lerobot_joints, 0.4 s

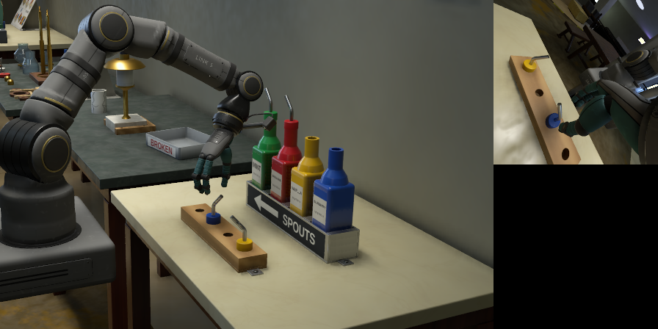R joints -33 36 -32 89 4 94 154, 416 16 111, 0 0 -100, -90 -43 0, 44, tips 13 11 105, 18 67 105, 3 68 106. Torso joints 482. Base. Camera -135 -1266 576, 42 86 -29, 90 -43 2
{"j1.pos": -33.3, "j2.pos": 36.2, "j3.pos": -32.5, "j4.pos": 88.8, "j5.pos": 3.7, "j6.pos": 94.1, "j7.pos": 154.2, "grip.pos": 55, "thumb_x.pos": 12.6, "thumb_y.pos": 10.7, "thumb_z.pos": 104.6, "index_x.pos": 17.7, "index_y.pos": 67.3, "index_z.pos": 105.3, "middle_x.pos": 2.8, "middle_y.pos": 68.2, "middle_z.pos": 105.8, "t1.pos": 482.0, "forward.pos": 0.0, "left.pos": 0.0, "turn_left.pos": 0.0}

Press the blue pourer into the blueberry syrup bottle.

{"j1.pos": -31.8, "j2.pos": 42.9, "j3.pos": -30.6, "j4.pos": 90.1, "j5.pos": 6.8, "j6.pos": 86.9, "j7.pos": 154.5, "grip.pos": 56, "thumb_x.pos": 12.7, "thumb_y.pos": 10.5, "thumb_z.pos": 104.6, "index_x.pos": 17.7, "index_y.pos": 67.2, "index_z.pos": 105.4, "middle_x.pos": 2.8, "middle_y.pos": 68.2, "middle_z.pos": 105.7, "t1.pos": 482.0, "forward.pos": 0.1, "left.pos": -0.1, "turn_left.pos": 0.0}
